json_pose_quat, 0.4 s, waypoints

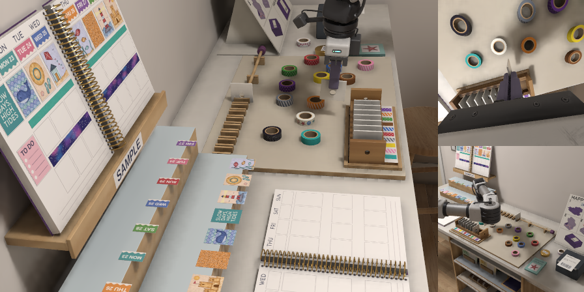R 648 23 109, 7 -9 -99, 14 -99 9, 2. Camera 442 1105 647, 35 -77 -53, -93 -37 -8
{"arm": {"position": [0.648, 0.023, 0.109], "rotation": [0.045, 0.996, 0.071, 0.034], "gripper": 0.002}}

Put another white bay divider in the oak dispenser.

{"arm": {"position": [0.578, 0.015, 0.100], "rotation": [0.046, 0.996, 0.068, 0.030], "gripper": 0.000}}
